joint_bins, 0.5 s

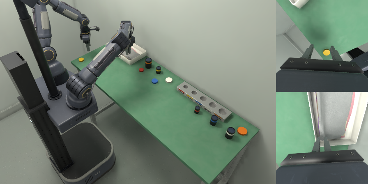R joints -9 65 31 60 -48 75 -46, 583 12 930, 2 0 -100, 100 2 2, 12. L joints -3 19 -6 115 -25 47 -23, 396 252 945, 0 0 -100, -60 -80 0, 58. Torso joints 530. Base. Camera -307 -1140 2002, 45 53 -72, 75 -66 -2

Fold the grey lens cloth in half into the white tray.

129 133 127 124 128 127 126 28 123 109 113 160 124 112 181 135 128 128 128 128
